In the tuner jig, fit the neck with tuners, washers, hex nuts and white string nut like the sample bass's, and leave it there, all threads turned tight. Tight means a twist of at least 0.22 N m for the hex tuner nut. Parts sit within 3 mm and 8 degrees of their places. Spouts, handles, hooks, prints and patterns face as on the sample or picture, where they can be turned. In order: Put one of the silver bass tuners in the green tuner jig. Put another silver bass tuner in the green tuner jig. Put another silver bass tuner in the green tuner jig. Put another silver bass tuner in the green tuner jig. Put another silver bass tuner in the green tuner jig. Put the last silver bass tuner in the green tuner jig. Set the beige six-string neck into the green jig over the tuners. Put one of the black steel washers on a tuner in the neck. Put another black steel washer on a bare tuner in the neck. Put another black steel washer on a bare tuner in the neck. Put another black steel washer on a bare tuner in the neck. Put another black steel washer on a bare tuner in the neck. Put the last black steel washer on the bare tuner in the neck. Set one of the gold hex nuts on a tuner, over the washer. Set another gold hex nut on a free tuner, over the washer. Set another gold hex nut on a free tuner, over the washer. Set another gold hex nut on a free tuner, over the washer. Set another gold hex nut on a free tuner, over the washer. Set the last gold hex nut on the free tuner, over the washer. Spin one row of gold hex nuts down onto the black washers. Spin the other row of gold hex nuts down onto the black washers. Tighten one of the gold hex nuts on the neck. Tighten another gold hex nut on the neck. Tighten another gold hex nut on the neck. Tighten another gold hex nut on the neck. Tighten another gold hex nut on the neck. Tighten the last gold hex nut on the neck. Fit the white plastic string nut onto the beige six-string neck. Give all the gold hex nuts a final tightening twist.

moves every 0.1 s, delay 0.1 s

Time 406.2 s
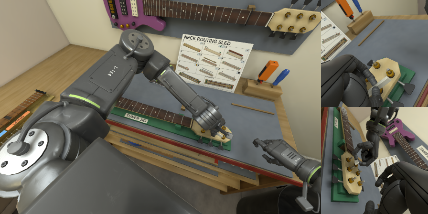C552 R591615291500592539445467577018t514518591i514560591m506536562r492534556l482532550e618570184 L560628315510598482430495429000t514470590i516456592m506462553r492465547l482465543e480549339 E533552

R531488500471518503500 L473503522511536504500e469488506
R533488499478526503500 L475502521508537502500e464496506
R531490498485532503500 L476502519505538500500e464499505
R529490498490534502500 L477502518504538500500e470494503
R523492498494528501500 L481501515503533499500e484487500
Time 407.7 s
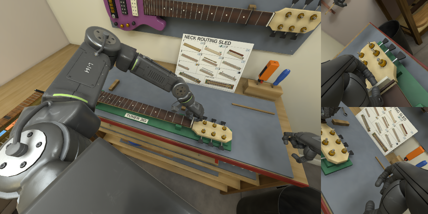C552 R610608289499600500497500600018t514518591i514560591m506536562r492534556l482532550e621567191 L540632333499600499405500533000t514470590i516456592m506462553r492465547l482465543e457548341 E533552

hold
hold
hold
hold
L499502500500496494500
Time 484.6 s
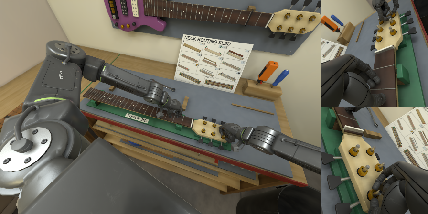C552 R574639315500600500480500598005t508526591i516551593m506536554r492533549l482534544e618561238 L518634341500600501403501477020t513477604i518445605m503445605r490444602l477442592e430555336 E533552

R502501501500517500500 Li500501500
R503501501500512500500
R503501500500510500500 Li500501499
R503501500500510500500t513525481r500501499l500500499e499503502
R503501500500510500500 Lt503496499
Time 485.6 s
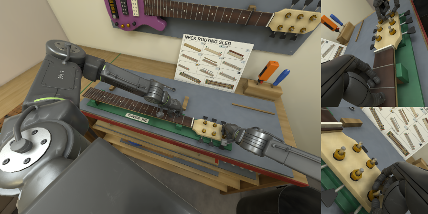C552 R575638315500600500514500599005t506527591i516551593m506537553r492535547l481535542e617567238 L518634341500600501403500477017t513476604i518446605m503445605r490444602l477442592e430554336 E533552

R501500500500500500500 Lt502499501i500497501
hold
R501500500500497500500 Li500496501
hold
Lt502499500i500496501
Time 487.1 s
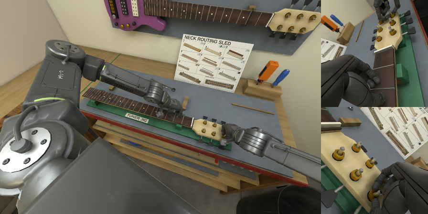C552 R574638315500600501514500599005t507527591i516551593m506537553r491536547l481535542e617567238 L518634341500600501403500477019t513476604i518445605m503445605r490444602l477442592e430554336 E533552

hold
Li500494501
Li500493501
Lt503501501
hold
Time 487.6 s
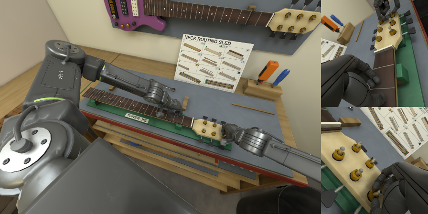C552 R574638315500600501514500599005t507527591i516551593m506537553r491536547l481535542e617567238 L518634341500600501403500477019t513477604i518445605m503445605r490444602l477442592e430554336 E533552

hold
R501500500t511519489i502481487 Lm500499501
Rt503505498i500495498 Li501494502
R501499500t500499500i500501500
R501498500t500498500i500502500 Lt502502502
R501492500t500497500i500503500
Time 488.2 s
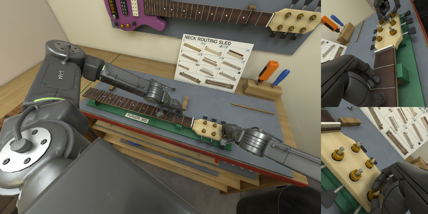C552 R574638315500600501515499599006t506526591i517551593m506537553r491536547l481535542e617567238 L518634341500600501403500477019t513477604i518444605m503445605r490444602l477442592e430554336 E533552

R500484500t500497500i500503500 Lt502502501i500494501
R500478500t502495499i499506499m500499502r500500501l500500501 L499508499
R500476501500498500500t505497500m500500505r500498505l501498504 Li500496501
R503483508499488500500t506499500i498503499m500499507r500499504l500499503e502481503
R506492515498476500500t505501500i499500499m500500505r501498503l501499504e501477506
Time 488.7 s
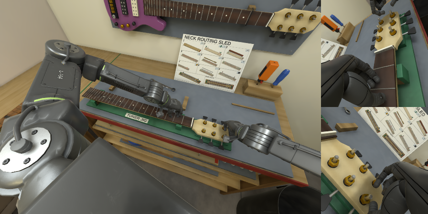C552 R574631315500600501514499599015t510520591i516558592m506537556r491534550l482534545e618564237 L518633341500600501403500477020t513477605i518443606m503444606r490444602l477442592e430554336 E533552

R508498520499466500500i499499500m500500504r500499504l500500503e498474512 Lt502502500m500500499
R509500523499462500500e495472517 Li500496500
R510500524500461501500t501500500r500501503e491475523 Li500497500
R511501524501463500500t501500500m500500501r500500501l500500501
R508507518502474501500r500500501
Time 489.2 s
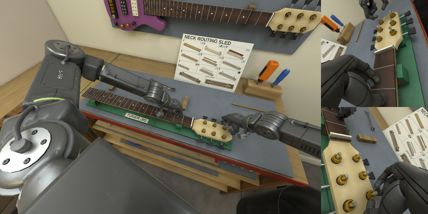C552 R577631323500600498467502594013t514521591i514557592m506537562r491534555l481534548e616554242 L518633341500600501403500477021t513477604i518443605m503444605r490444602l477442592e429554336 E533552

R504516510
R501522503l501500501
R499522500501498500500
R499516499 Li500498501
Rl500499500
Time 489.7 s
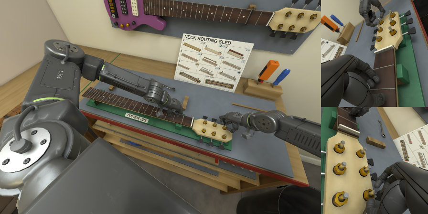C552 R579637327500600500451500587013t514521590i514557592m506536562r491534555l482534550e614558246 L518633341500600501403500477021t513477604i518443605m503444605r490444602l477442592e429554335 E533552

hold
Lt502501501i500498501
hold
Li500499501
Rt500505500i500495500
hold
R499500500i501494500
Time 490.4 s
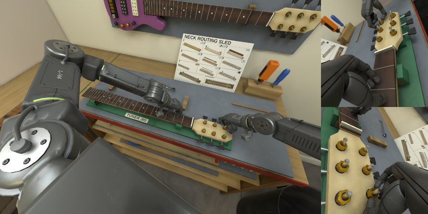C552 R579638327500600500450500587009t514524591i514555592m506536562r491533555l482533550e614559246 L518633341500600501403501477021t513477605i518444606m503444605r490444602l477442592e429554335 E533552

Rt500498500i501494500 Lt502500500
Ri500496500
Rt501508496i502491495m500500499r500500499 Li500499500
R500500499500503500500t503519490i504483487m500500497r500500498l501500498e499494502
R500500499500508500500t504525485i506478481r500500497e498489505
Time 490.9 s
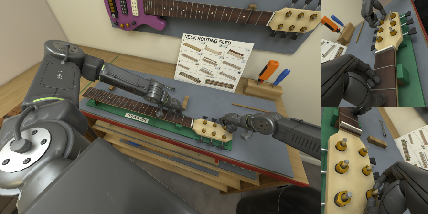C552 R578638327500600500451500587006t514525590i515550592m506536561r491533555l482533550e613559246 L518633341501600501403501477021t513477605i518444606m503444605r490444602l477442592e429554335 E533552

R500500499500514500500i505478481m500500497
R500500499499519500500t504526484i506476480m500500497r500500498l501500498
R500500499499523500500r500500498 Li500499500
R500501499500525500500i506475479m500500497r500500498l500500498
R500501500500526500500
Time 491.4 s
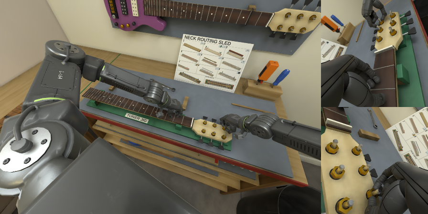C552 R579639327500600499471501596005t513526591i515550593m506537557r492533551l483533546e613556248 L518634341500600501403500477021t513477604i518444605m503444605r490444602l477442592e429554336 E533552

R500501500501526500500t506525482m500500498r500500498l500500498 Li499500500
R501501500501526500500
R501501500500527499500i506475478m500501498r500501498l500501498
R501501500500527499500 Li500501500
R500501500500527500500
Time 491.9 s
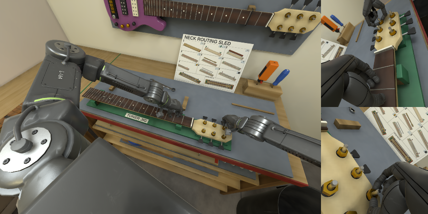C552 R579639327500600500506500600006t510526591i515551593m506537554r492534549l482533544e614563245 L518634341500600501403500477021t512477604i517443605m503444605r490444602l477442592e430554336 E533552

R500501499500525500500e494509507
R499501499500523500500t509525482i506476480r500501499l500501500 L498508500t503499500
R497501500500521500500
R495500500500520500500
R494500500500516500500t510523483i505479483r500501499
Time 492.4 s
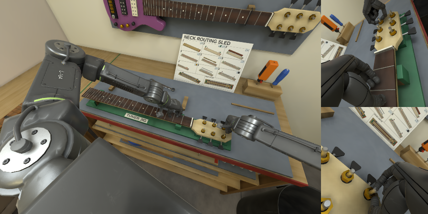C552 R579639327500600500539500592001t509528590i516547591m506538553r492535548l482535543e611567247 L517634341499600501403500477022t512479604i517445605m503444605r490444602l477442592e429554336 E533552

Rt511526482i506477482 Lt503497500i501499500
Rt507518489i505478483 Lt504496500
Rt508518488 Li501499501
R493501498t508519486i505478482 Lt503495500i500499501
Rt509518485i505478481
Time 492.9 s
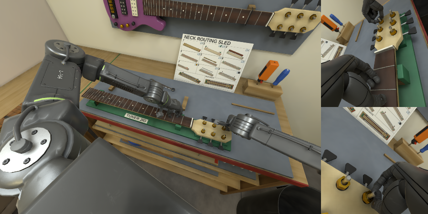C552 R580639327500600500550500587000t510540587i517541589m506538553r492536547l482535543e610569248 L517634341499600500403499477022t513479605i518445605m503444605r490444602l477442592e429554335 E533552

Rt509517485i505478481r499501500l500500499 Lt502494500
Rt509517485 L497507499i500498501
Rt510517485i506477480 Lt502494500
Ri506478479 Lt502494499
Rt510516485 Lt502493499i499498500
Ri506478479 Li499497500
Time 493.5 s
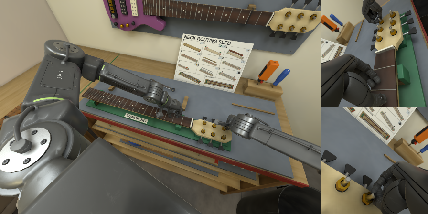C552 R580638327500600500550500587000t509546587i517540590m506538553r491536547l481535542e610568248 L517633340499600500403499477021t513478605i518445605m503444605r490444602l477442592e428554335 E533552

Rt509513487i505480482m500501498r500501499l500501499
Rt508509491i505483486r500501498 Lt502493499
Rt506504494i504487490m500501498l500501499
Rt505500497i503491494m500501498r500501498l500501499 Lt502492499
Rt505495500i502495497l500501499
Rt504494501i502497499m500499501r500500501l501500501 Lt502492498
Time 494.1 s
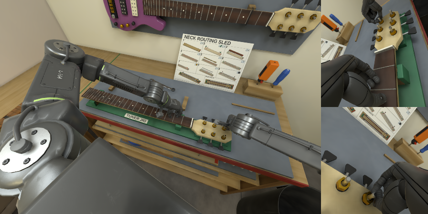C552 R580638327500600500550500587000t509543588i516541591m506539550r491537545l481536541e610568248 L517633340499600500403499477021t513478605i517444605m503444605r490444602l477442592e429554335 E533552

Ri503497499m500498504r500499502l501498503 L498507500
Rm500498505r500498503l501498504
Rt504502499i499491494m500499505r500498504 Lt501495499i501499501
Rr500500501
R495501498t503494502i498498497m500500504r500500502l500500501 L497507499t499500500
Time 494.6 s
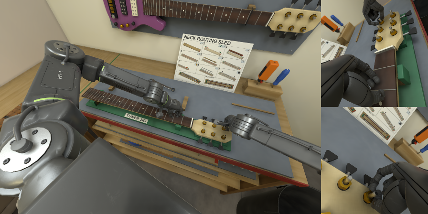C552 R579638327500600500550500587000t509540587i517544592m506537556r491535549l482534544e610569248 L517634341501600501403501477014t514471603i517445605m503444605r490444602l477442592e428554335 E533552

Rt505485503i500510499m500500502r500498503l501498503 L497508499t499502500
R496500497t502482504i499515500m500498504r500499506l500499503 Lt499503501m500500501
R496497497t505480505m499500504 Lt498504501i500496502
R494491498t506481505l500500501 Lt498505501
R494484500500497500500t509485504i499501500r500500501l501500501 Lt498506501
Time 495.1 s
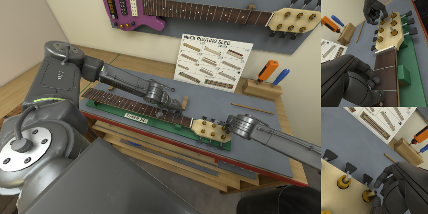C552 R579638326499600500549500587010t509524590i515557592m505536561r491534555l482533548e610568248 L517634341501600501403501477014t514472604i517447605m503445605r490444602l477442592e428554335 E533552

R498477501500492499500t506495501l501500501 Li501495501
R500478501499484500500t501503500l500500501 Lt499504501i501495501
R501484500499474500500t499506499l500500501e510481490 Lt499504501
R501492500499467500500l500500501e509483490
R500496501500463500500e509483489 Lt499505501
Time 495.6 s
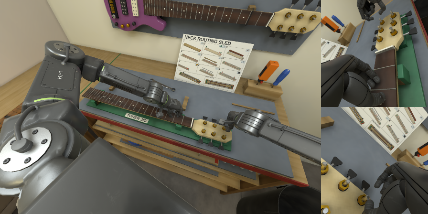C552 R579630327500600499531501595015t515520591i514557592m505537562r492534555l482533549e613564246 L518633341501600501403501477018t513475604i518445606m503444605r490444602l477442592e429554336 E533552

R500497501500462501500e507484491
R500498501500462501500
R500498500500462501500 Lt499505501
R501498501501463500500 Li500496500
R501497502501468500500 Lt499506501m500500499
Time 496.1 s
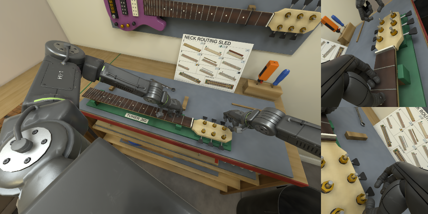C552 R578630327500600499478501598013t514521591i514557592m505537562r492534555l482533550e615557243 L518634341501600501403501477018t513476604i518445606m503445605r490444602l477442592e429554336 E533552

R500497502501475500500
R500498501501483501500e499501502
hold
Lt499507501
Lm500500501
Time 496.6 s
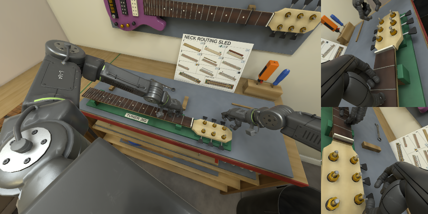C552 R579629327500600500451500587013t514521591i514557592m505537562r492534555l482533550e615555244 L518633341500600501403500477019t512476604i517444605m503445604r490444602l477442592e429554336 E533552

hold
Li501496502
Lt500507502
R499502499500502499500
R499506498500504500500 Lm500499500
R498513498499504500500
R499521499
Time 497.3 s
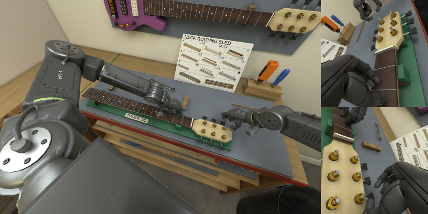C552 R579629327500600500452500588013t514521591i514557592m505537562r492534555l482533550e615554244 L518633341501600501403501477019t513476604i518445606m503445605r490444602l477442592e429554336 E533552

R499524500
R500523500
R499516500 Li500495501
hold
hold
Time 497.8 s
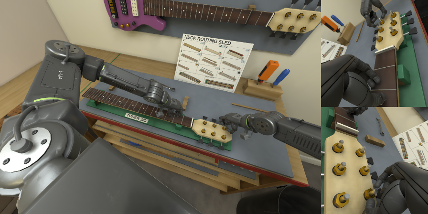C552 R578638327500600499454501589013t514521591i514557592m505537562r492534555l482533550e614559246 L518633341500600501403501477019t513476604i518445606m503444605r490444602l477442592e429554336 E533552

hold
Lt500508501
hold
Rt500503500i501495500
R498501499
Rt500503500i500495500 Li500494500
Rt500503500i500495500
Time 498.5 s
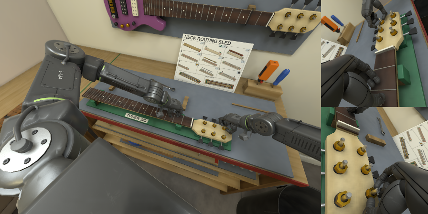C552 R578639327500600499454500589010t515523591i515554592m505537562r492534555l482533550e613559246 L518633341501600501403501477019t512477604i518445605m503444605r490444602l477442592e429554336 E533552

Rt500503500i500495500 Li501494501
Rt500498500i500498500
R499500500500502500500t501508496i502491495m500500499r500500499
R499500500500507500500t502518490i504483488m500500497r500500497l500500498 Li500497501
R499500499500513499500t504525484i506477481l501500498
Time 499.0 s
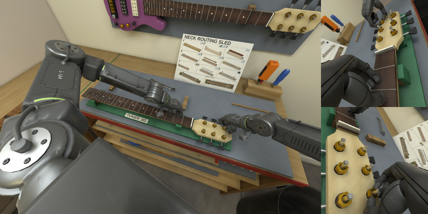C552 R578639326500600499455500589006t514525590i515550592m505536561r492534555l482533550e613559246 L518633341500600501403500477020t513476604i518443605m503444605r490444602l477442592e429554336 E533552

R499500499500519499500m500500497
R500500499500522499500t504526483i506476480m500500497r500500498l501501498 Lt500508502
R500500500500525500500t505525483r500500498 Li500497501
R500500500501526500500m500500497r500500498l500500498 Li500498501
R501500500501527500500
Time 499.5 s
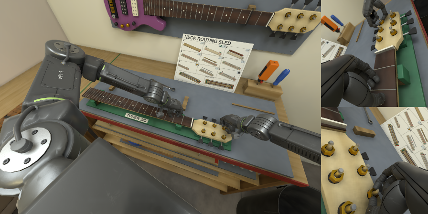C552 R578639326500600499481501598005t512526591i515551592m505537557r492534551l482534546e614560245 L518633341500600501403500477020t512476604i518443605m503444605r490444602l477442592e429554336 E533552

R501500500501524500500i506475479m501500498r500500498l500500498
R501500500500519500500
R501500500500514500500t508525482m500501498r500501498l500501498 Li501499501
R501500500500511500500
R501500500500510500500e498503502
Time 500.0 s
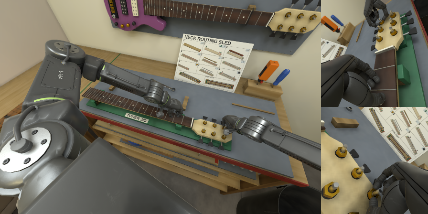C552 R578639326500600500509500600006t511526591i516551593m505537553r492534548l482534544e614566244 L518633341500600501403501477020t513476605i518443606m503444605r490444602l477442592e430554336 E533552

R501500500500509500500 Lt500509501
R500500500500509500500r500501499 Li500499500
R500500500500509500500
R500500500500509500500
R501500500500509500500
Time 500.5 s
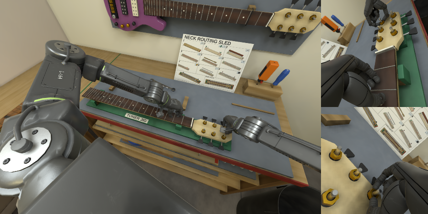C552 R578639326500600500521500598006t510526591i516551593m505538553r492535547l482535543e613568244 L518633341501600501403501477020t513477604i518444606m503444605r490444602l477442592e429554336 E533552

R501500500500509500500
R501500500500509499500 Li500500501
R501500500499508499500t510525482 Li499500500
hold
hold
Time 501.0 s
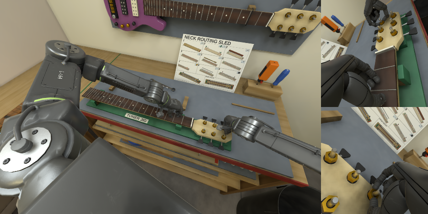C552 R578639326500600500531500595006t510526591i516551593m505538553r492536547l482535543e612569245 L518633341501600501403501477021t512478604i517444606m503444605r490444602l477442592e430554336 E533552

R501500500500502500500 Lt501507501i500501500
R500500500500500500500 Lt501506501
Lt501505501
Rt511526481i506475479 Lt502503501
Li500502500
Lt502502501
